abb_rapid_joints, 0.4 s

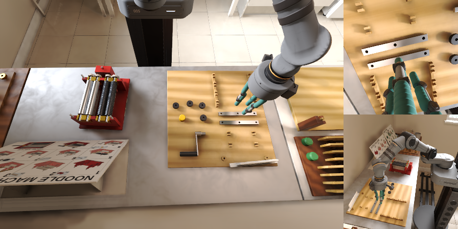R joints -13 -36 52 76 -16 60 3, 511 375 80, 0 0 -100, 49 -87 0, 34. Torso joints 768. Base. Camera 764 80 632, -37 3 -93, 3 100 2
MoveAbsJ [-13.1,-35.6,52.1,76.5,-16.3,60.3,3.5], vmax, fine, tool0;
g_MoveTo 34.3;
Set_torso [767.9];
Set_base [0.0,0.0,0.0];

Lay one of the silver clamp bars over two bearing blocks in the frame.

MoveAbsJ [-10.6,-38.9,58.4,74.9,-14.6,54.7,6.0], vmax, fine, tool0;
Set_torso [769.0];
Set_base [0.0,-0.1,0.0];
